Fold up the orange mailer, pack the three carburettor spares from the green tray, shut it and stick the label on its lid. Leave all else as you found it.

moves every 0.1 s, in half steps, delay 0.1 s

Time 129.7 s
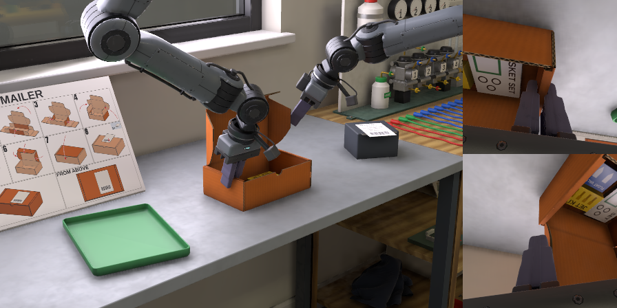C518 R536624685449583523476511404000e645550644 L497647640478594526422500437009e443548586

R455500480 L502508499500502500520
R493500493 L502506499
R533500502
R561500515 L504502499
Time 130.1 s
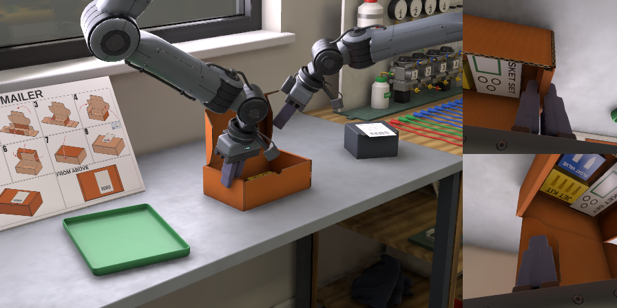C518 R529624680449583523476512404000e640554642 L497647640478594526422500437009e443548586

R568502529 L503496501
R554500541 L500472500500500500500
R532498551498502501500 L494450499502500499471
R508494548491510501500 L481446493505502497500e461470488
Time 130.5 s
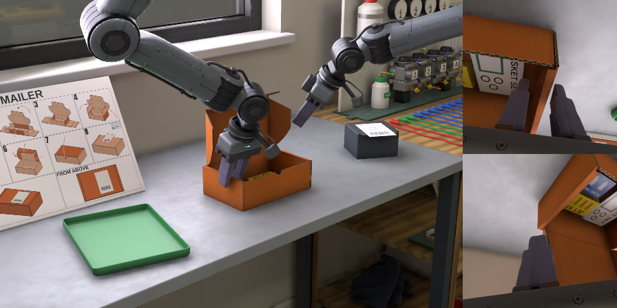C518 R542624686449583523476511404000e649548644 L498645640478594526422500437029e442548585

R492490539484520501500 L469450490510504493500
R482484527479530502500 L450454483519508489500
R482482517475536502500 L437454477523512487500
R481482511473538503500 L433454487521510488500
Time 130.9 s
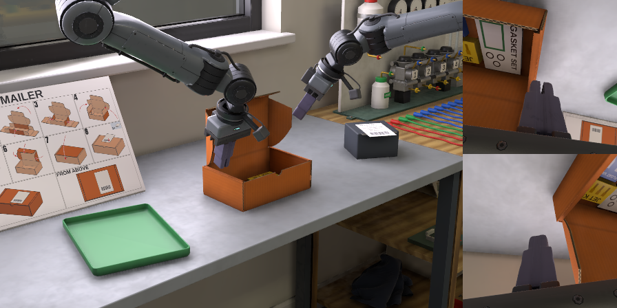C518 R542622694450584521462501407000e645549647 L491633638485592535420509441000e429537584

R483482511473538503500 L447456504517508489500
R486482512473536503500 L461456528512504492500e468452481
R483484511475532502500 L469454550e477462498
R491492508486520500500 L476460554e486474507
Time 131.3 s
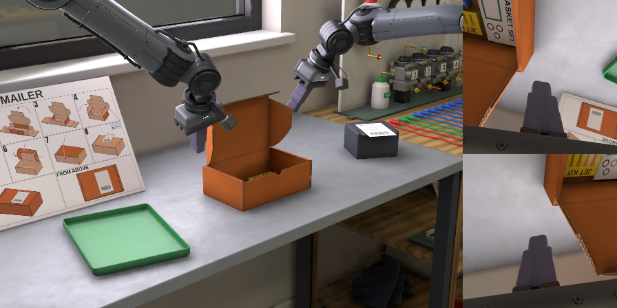C518 R538618697453587517438482424000e638553646 L479623639494588547418523447000e417522579

R497498502 L482472541e491484508
L493486522500500500500
hold
hold
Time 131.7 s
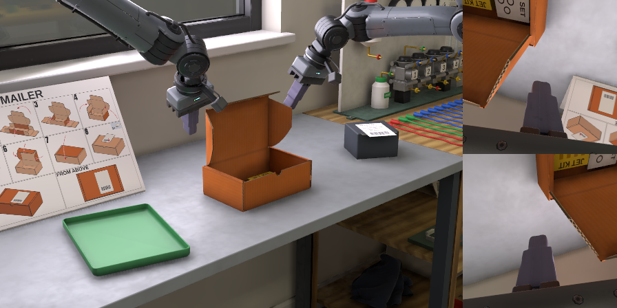C518 R536617698455588516432477431000e634555646 L475617648494588548418523447000e415518580

hold
R481500486 L516500513
R462500472 L531500528
R458498470 L534500530
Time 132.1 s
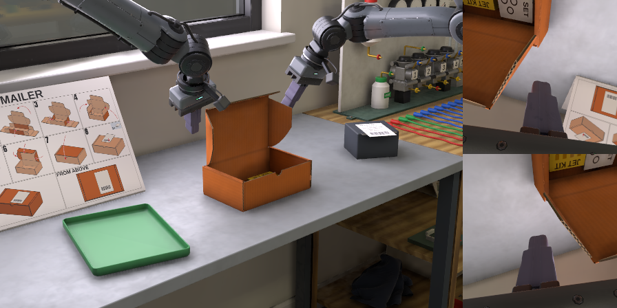C518 R533617695454588516432477430000e634556646 L478616650494588548418523448000e416519582

R463498474500498500500 L529502526
R470500477 L526500521
R480502477 L524500515e511510524
R502506470 L527504494
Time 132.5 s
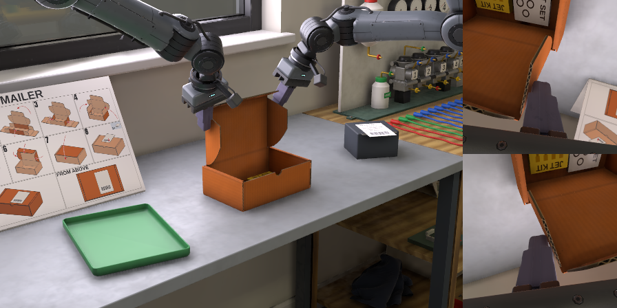C518 R526617690455588516432477430000e629558645 L484617655494588548418523447000e419524587

R523510458 L537508473
R534522446 L547520459
R536534442 L552532455e519522521
R535546441 L550544457e526528531
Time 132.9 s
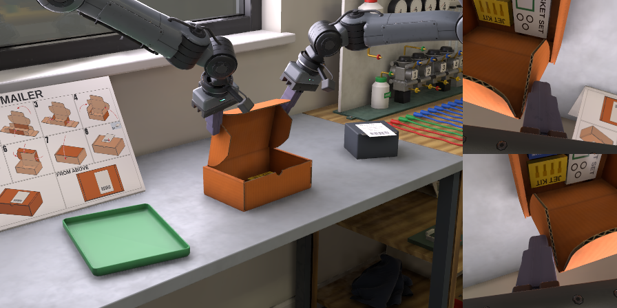C518 R532618683455587517431478431000e635556640 L490619648492588548419522446000e421526589

R529552447 L548552463501502497500e532534529
R522558454 L539556472e536536524
R517560460 L535558477
R513556465 L528554484e533536499
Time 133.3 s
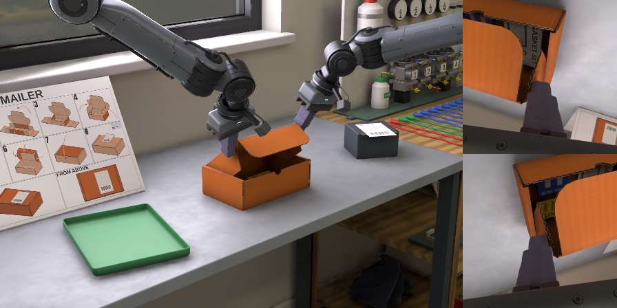C518 R539630674455588517431478431000e643553635 L497630639492588547419522446000e428532595

R505544472 L522544490e525532483
R496510486 L510508501
R488474501 L498472511
R479448519 L482446527
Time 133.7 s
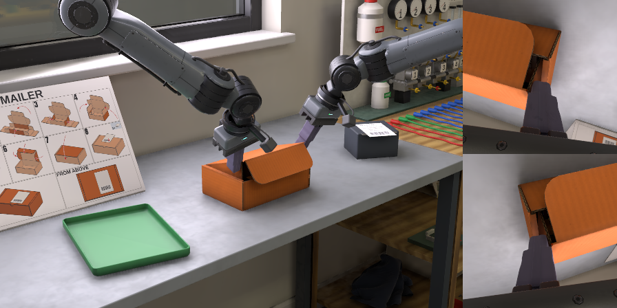C518 R541635672455588516431478431000e643553633 L499635637493588547419522446000e432538593

R476440528 L475438531
R482448534 L468448524
R496464537 L463464510e467462479
R512482535 L462480494e472466480
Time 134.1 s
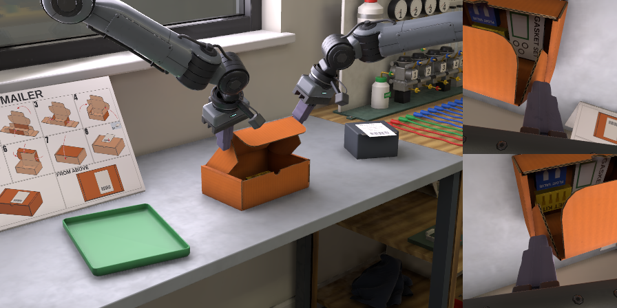C518 R538624678454588516432477430000e642553636 L493624642494588548419523447000e425531589

R521488532500500500500 L465492487e478474478
R523472516507506496500 L473512489495500496500e484484477
R517448503517510489500e523488499 L479526497489500491500e491490482
R513434494525508481500e526484509 L474538501484500487500e493492490
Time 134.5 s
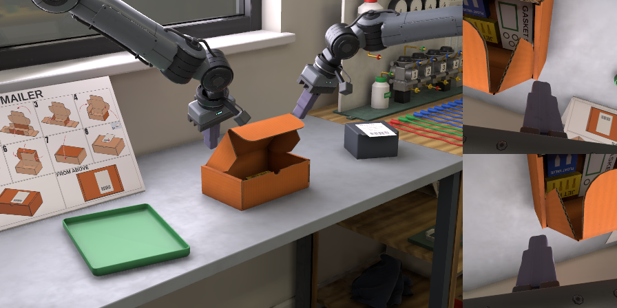C518 R542618683457588520430482431000e644552638 L486624640496589546419524446000e420525585

R510428493530502477540e521478539 L471544500480500485500
R498444487529484476540e509472581 L473540499479500487500
R484466484528466474540e487472610 L481530501484500491500
R477480484527454472540e467472616 L489514502492500496500
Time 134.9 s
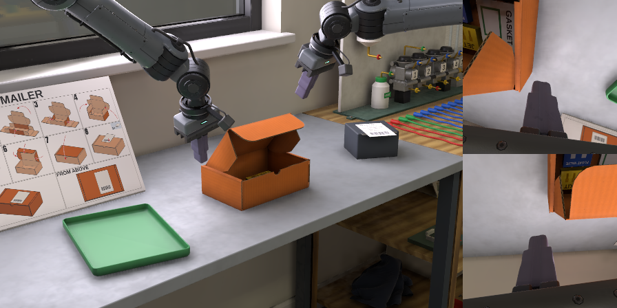C518 R542605681471588537434509426000e648547647 L481632640505594533421524443000e419524584

R475490481524450472540e454472608 L494504499
R473494482522448471540e448476588
R471494481520448472538e449486561
R468494478515448473500
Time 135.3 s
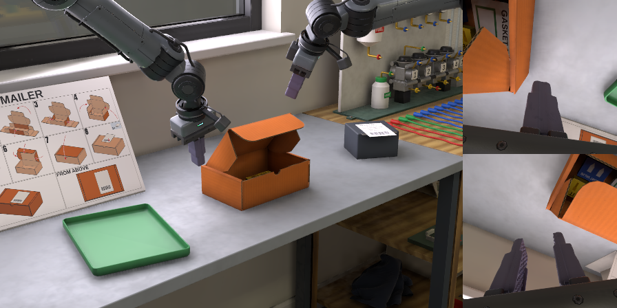C518 R537602678475587543471535411042e639541671 L480634640506595531422523443000e419524585

R467498472511446473500
R464500468507446474500
R461498471501446473500
R462502468491448472500 L500500500
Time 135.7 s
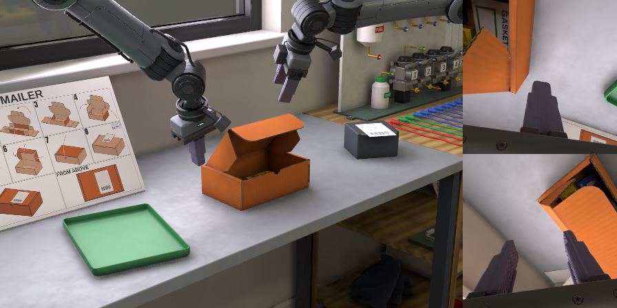C518 R529601672476589539516543411058e632546669 L480634640506595531422523443000e419524585

R464506468485452474500
R467508472485456474500e421550365
R466506475486458476500e414528404
R479504483489472483500
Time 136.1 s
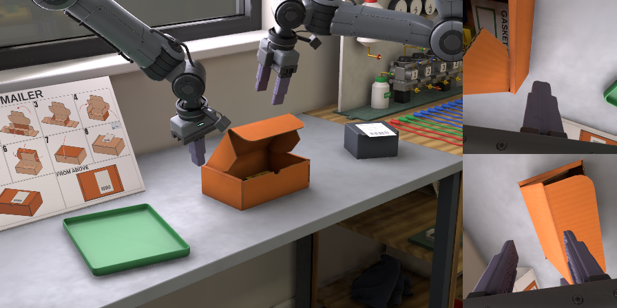C518 R521602665483596520554526420058e619562636 L480634640506595531422523443000e419524585

R493502493
hold
hold
R504520495
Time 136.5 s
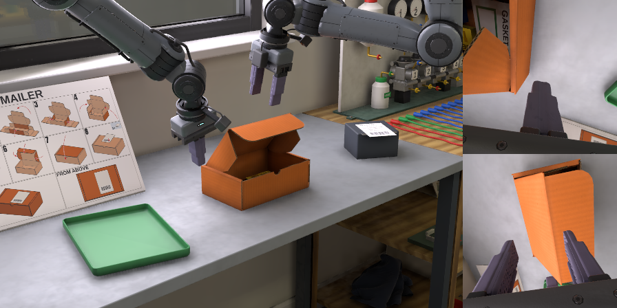C518 R519603664487598516562521424058e610563629 L480634640506595531422523443000e419524585

R509542492 L501500502
R514556488 L509504518
R514560486500498500500 L515508536
R514554486 L520512547500498500500
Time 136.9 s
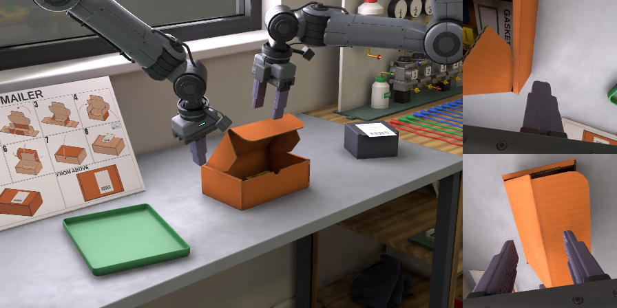C518 R521612661487598516562521424058e615563632 L481634643506595531421523443000e420525586

R513542487 L520514547
R507522493 L515522533
R503510498 L509530518
R497516499 L506530506
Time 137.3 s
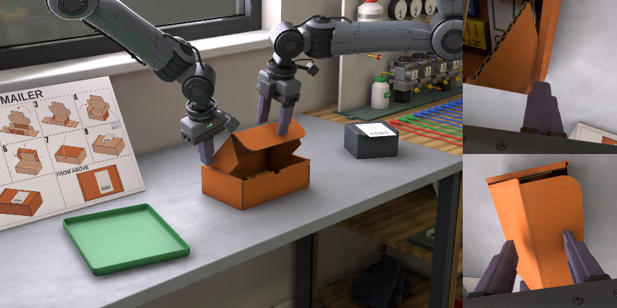C518 R523620659487598516563521425058e619561637 L485639651505595531422523442000e425529593

R496530501 L503524501
R494538506 L497514499
R493540507 L496512498
R494540506
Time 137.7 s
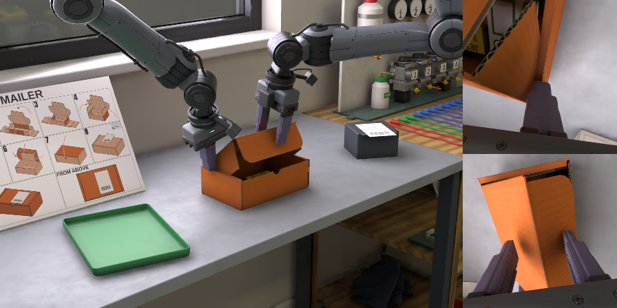C518 R522627660487598516563520425058e618561640 L486641652506595531422524442000e427532594

R496538505
R500536500
R505532497
R505520497501500502497
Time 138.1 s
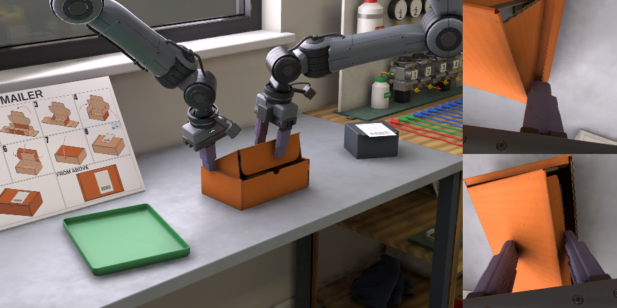C518 R522634660487598516563520425059e617561644 L486641652506595531422524442000e427532594

R503510501500500500496
hold
hold
R503504501
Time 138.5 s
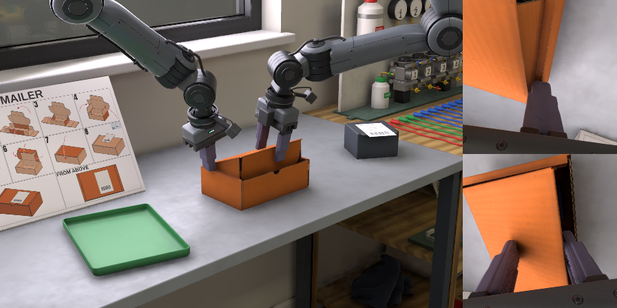C518 R522636660486598516563521425056e617560645 L486641652507595531422524442000e427532594

hold
hold
R505506497498500497520
R509508492494500494500
R512510489493500493500
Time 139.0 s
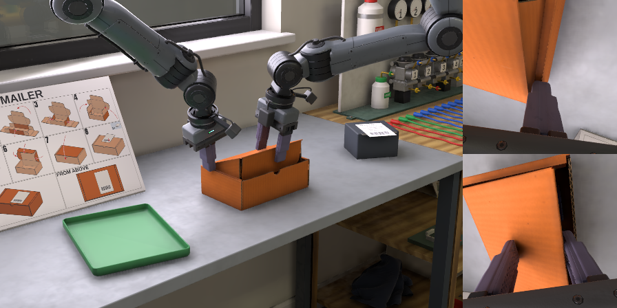C518 R522636659487598516563521425057e617560645 L486641652507595531422524442000e427532594

R513512487493500493527
R514514486492500491500
R514514486491500489500
R512514489489500491500
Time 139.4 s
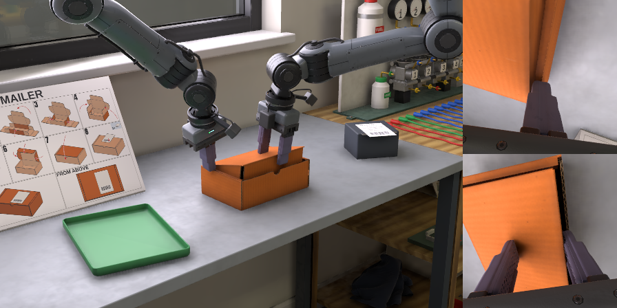C518 R524638658491599511563515424063e616561641 L486641652507595531422524442000e427532594

R507514493489500491500
R505520497488500489500
R505522497487500487500
R503514498
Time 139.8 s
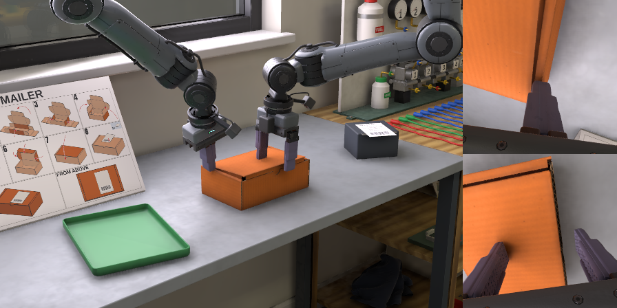C518 R525642656497600503564504423084e611563635 L486641652507595531422524442000e427532594

hold
R503504498497500499500
hold
R503504498499500498500
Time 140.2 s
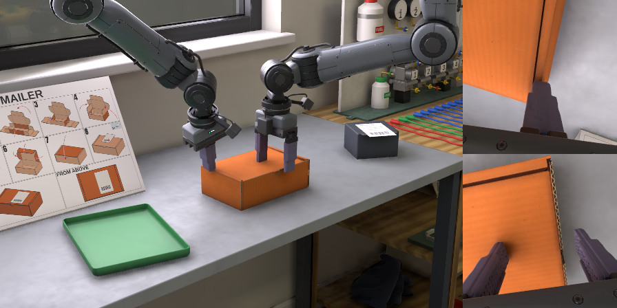C518 R525642656499600500564501423084e608563633 L486641652507595531422524442000e427532594

hold
hold
R500480500499500498486
R502458503499500498460 L496508498
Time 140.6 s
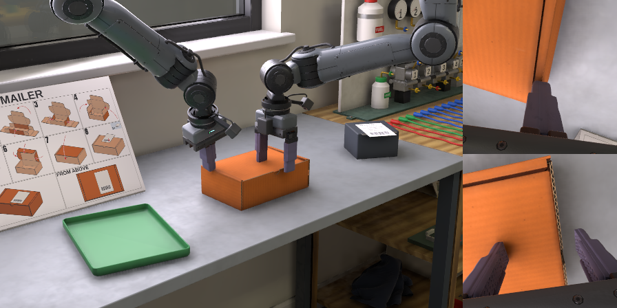C518 R525642656499600501564501423084e608563633 L486641652507595531422524442000e427532594

R512456511503504501460 L494490494499502503500e492490503
R529468522508506504460 L493468493500508507528e485478503
R553480536514510507500 L496462491501522516500e486478507
R576488548520516508466 L501470487500536524500e492484517
